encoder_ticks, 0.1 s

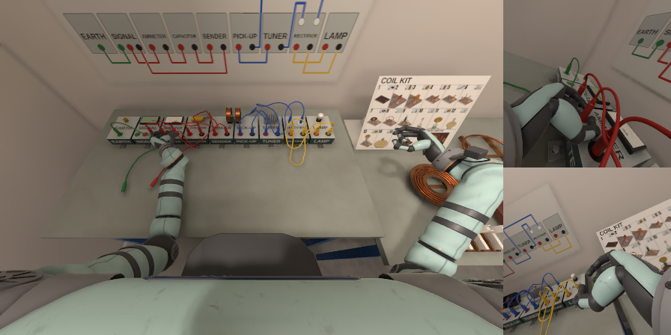R joints 5 23 44 108 105 -90 56, 429 -412 196, 40 85 -34, 91 -42 0, 11, tips 15 23 91, 14 56 91, 5 36 62. L joints 17 0 10 82 -53 -43 156, 588 363 48, 96 0 -28, 0 -100 0, 8, tips 15 -24 91, 15 -55 91, 5 -36 58. Torso joints 286. Base. Head 0 55. Camera 104 -2 578, 50 0 -86, 0 -100 0
2106,2306,2544,3281,3243,1029,2680,11,15,23,91,14,56,91,5,36,62,2241,2051,2166,2987,1446,1562,3827,8,15,-24,91,15,-55,91,5,-36,58,286,0,0,2048,2048,2675

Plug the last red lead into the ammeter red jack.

2107,2305,2543,3282,3242,1029,2681,11,15,23,91,14,56,92,5,37,61,2241,2052,2167,2983,1443,1564,3832,14,14,-21,90,14,-58,91,5,-36,62,286,0,0,2048,2048,2674
